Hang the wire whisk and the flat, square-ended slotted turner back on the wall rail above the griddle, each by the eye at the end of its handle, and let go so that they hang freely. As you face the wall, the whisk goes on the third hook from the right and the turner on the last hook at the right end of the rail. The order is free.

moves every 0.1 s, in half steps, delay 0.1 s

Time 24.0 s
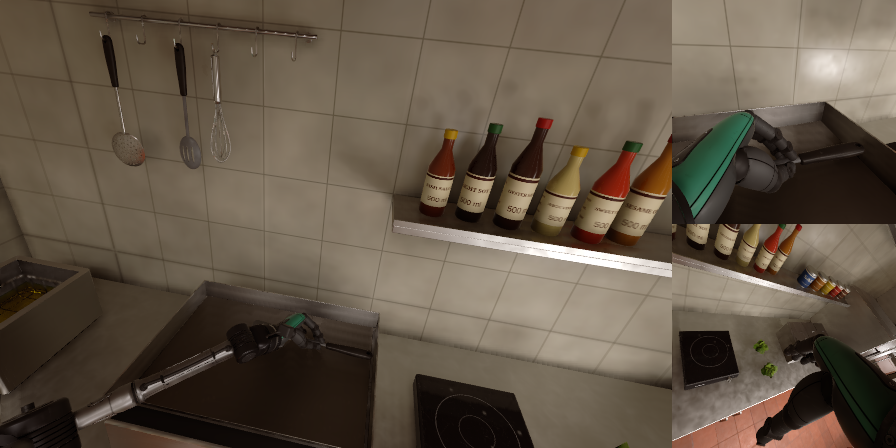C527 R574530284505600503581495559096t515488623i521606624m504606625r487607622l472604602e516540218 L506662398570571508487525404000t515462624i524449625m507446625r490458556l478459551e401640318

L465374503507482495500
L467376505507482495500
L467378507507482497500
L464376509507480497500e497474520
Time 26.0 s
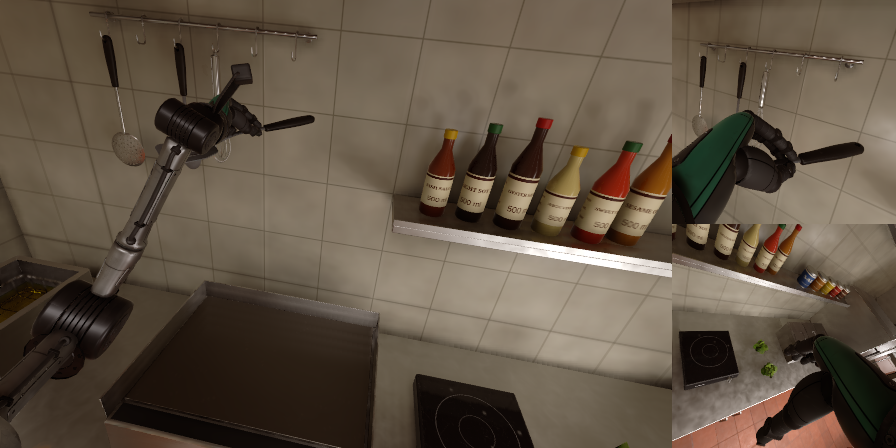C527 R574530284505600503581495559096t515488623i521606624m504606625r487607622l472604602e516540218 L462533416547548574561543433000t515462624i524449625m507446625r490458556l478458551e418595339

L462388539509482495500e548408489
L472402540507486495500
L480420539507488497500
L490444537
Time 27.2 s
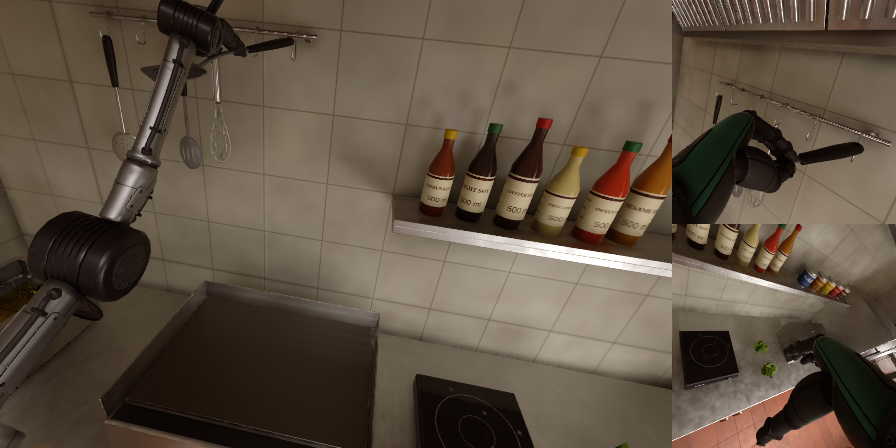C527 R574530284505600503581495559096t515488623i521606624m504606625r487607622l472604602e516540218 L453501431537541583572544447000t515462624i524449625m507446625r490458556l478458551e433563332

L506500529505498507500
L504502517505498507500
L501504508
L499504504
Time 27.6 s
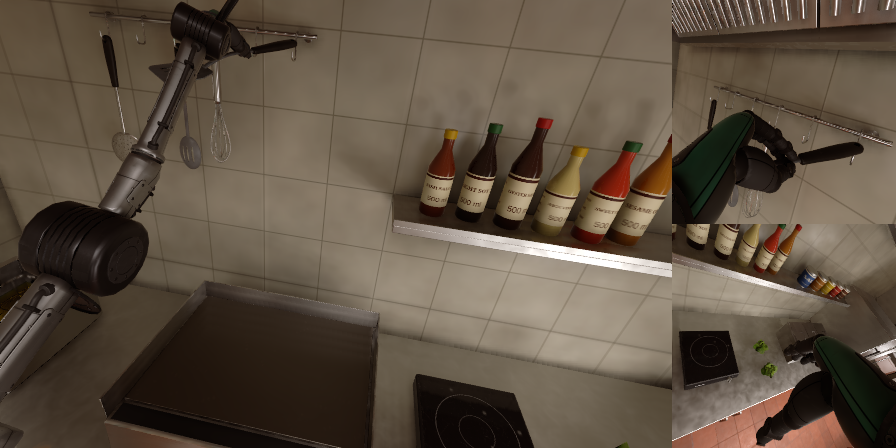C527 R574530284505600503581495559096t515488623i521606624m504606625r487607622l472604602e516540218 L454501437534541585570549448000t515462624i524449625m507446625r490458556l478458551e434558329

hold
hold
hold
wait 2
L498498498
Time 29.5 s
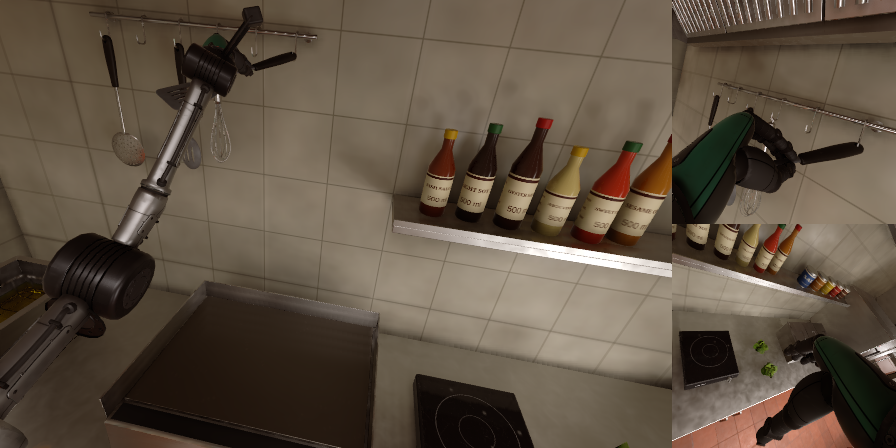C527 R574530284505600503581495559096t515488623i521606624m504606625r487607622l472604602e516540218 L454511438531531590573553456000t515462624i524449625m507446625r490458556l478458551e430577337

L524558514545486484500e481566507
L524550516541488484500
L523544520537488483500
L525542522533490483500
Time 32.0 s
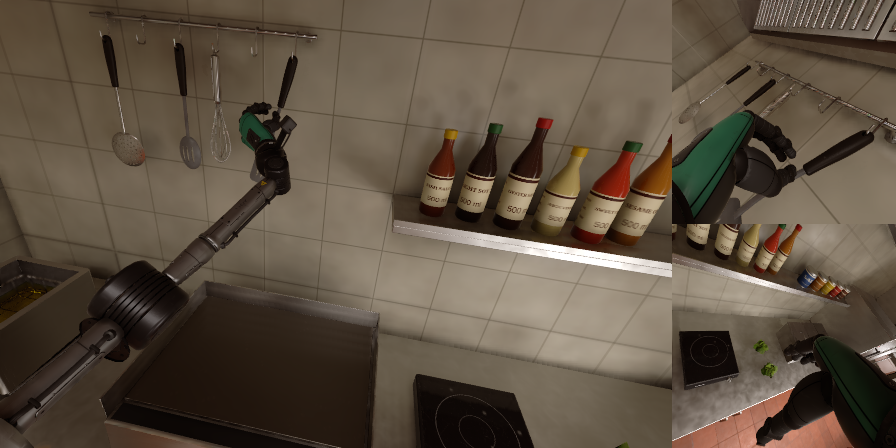C527 R574530284505600503581495559096t515488623i521606624m504606625r487607622l472604602e516540218 L465533452520478595593534488010t515468623i524444625m507440625r490458556l478459551e441584335

Lt500511500l500501504
Lt500505500l500500502
Lr500500502l500500502
Lr500500502
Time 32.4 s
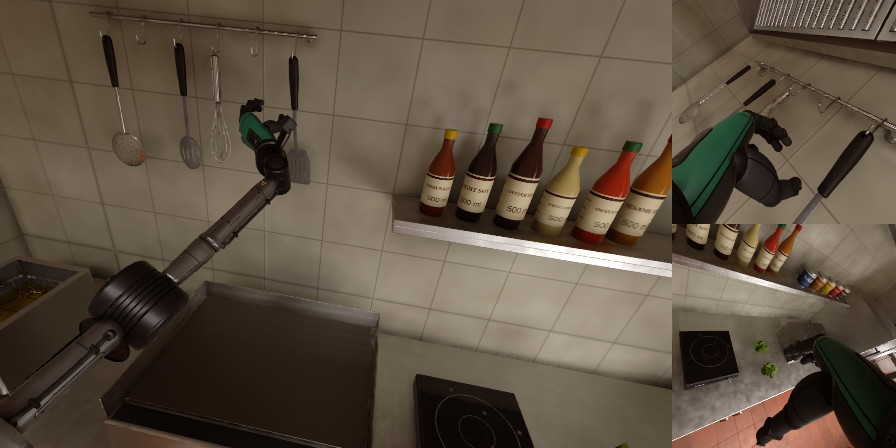C527 R574530284505600503581495559096t515488623i521606624m504606625r487607622l472604602e516540218 L465533452520478595593534488044t515483624i524424626m506424625r490459563l478460557e441584335

Lr500500502
Lr500500502l501500502
L504498499
L509500497
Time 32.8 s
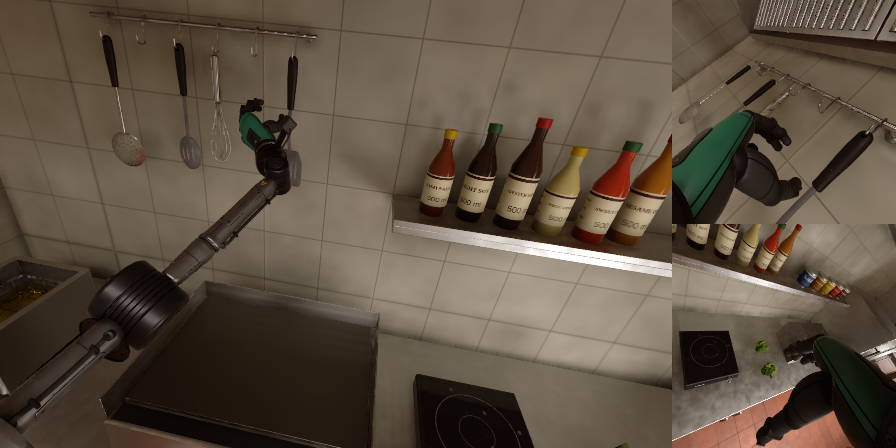C527 R574530284505600503581495559096t515488623i521606624m504606625r487607622l472604602e516540218 L465533452520478595593534488044t515483624i524424626m506423625r490459565l478461559e441584335

L513500496
L515500494
L516500490
L515504484
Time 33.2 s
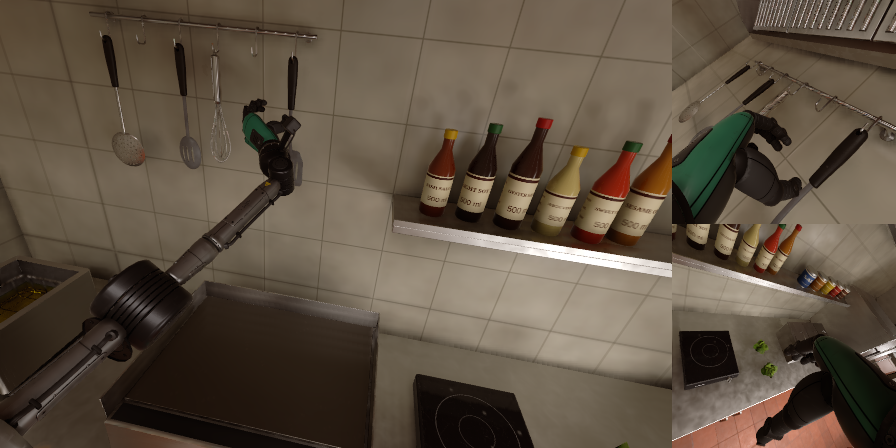C527 R574530284505600503581495559096t515488623i521606624m504606625r487607622l472604602e516540218 L467533451520478595593534488044t515483624i524424626m506423625r490459566l479461560e443583335

L509506477
L504508470
L497508465
L494512457
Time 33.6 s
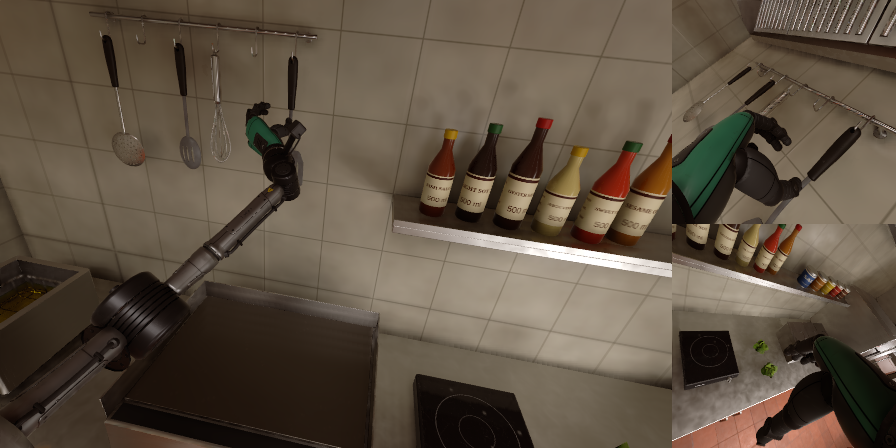C527 R574530284505600503581495559096t515488623i521606624m504606625r487607622l472604602e516540218 L470534447520478595593534488044t515483624i524424626m506423625r490459566l479461560e440591336

L490514446
L486516441
L486516441
L488514448
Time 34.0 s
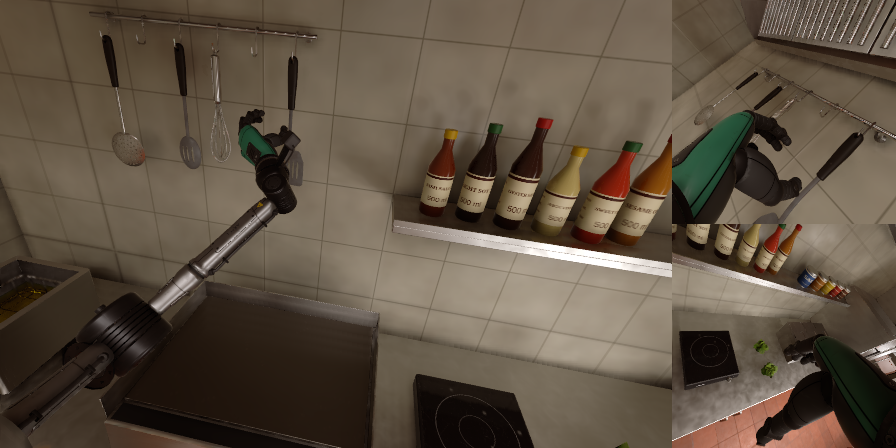C527 R574530284505600503581495559096t515488623i521606624m504606625r487607622l472604602e516540218 L468538436520478595593533488044t515483624i524424626m506423625r490459566l479461560e430603337

L490510458
L494506473
L498504488
hold
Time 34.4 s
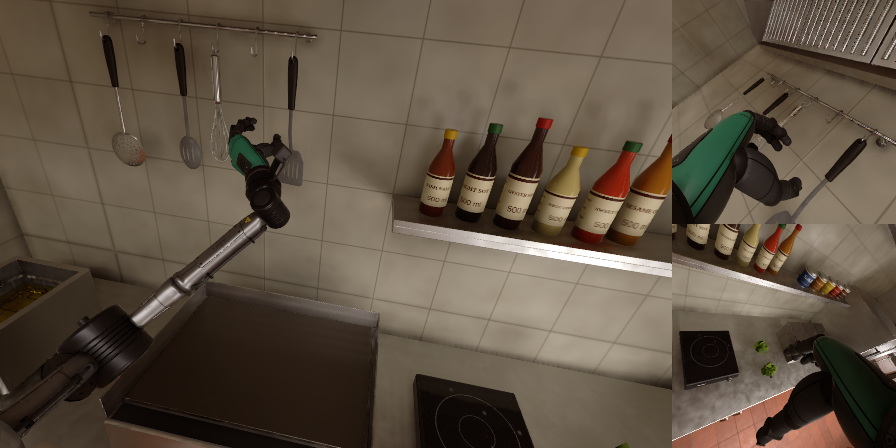C527 R574530284505600503581495559096t515488623i521606624m504606625r487607622l472604602e516540218 L465540427520478595594533488044t515483624i524424626m506423625r490459566l479461560e423609337

hold
hold
hold
hold
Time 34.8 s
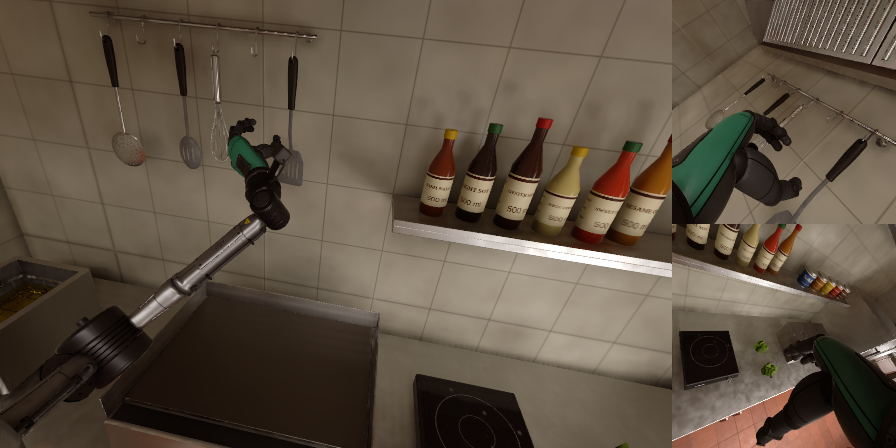C527 R574530284505600503581495559096t515488623i521606624m504606625r487607622l472604602e516540218 L465541427520478595594533488044t515483624i524424626m506423625r490459566l479461560e423609337

hold
hold
hold
hold
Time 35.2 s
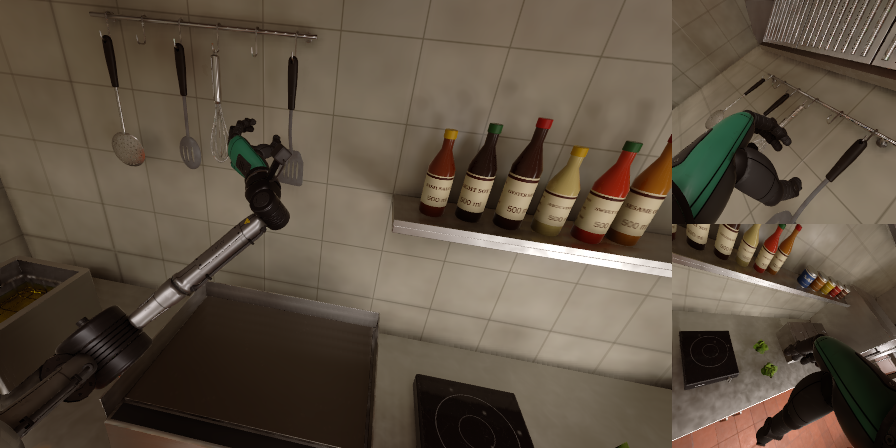C527 R574530284505600503581495559096t515488623i521606624m504606625r487607622l472604602e516540218 L465541427520478595594533488044t515483624i524424626m506423625r490459566l479461560e423609337

done
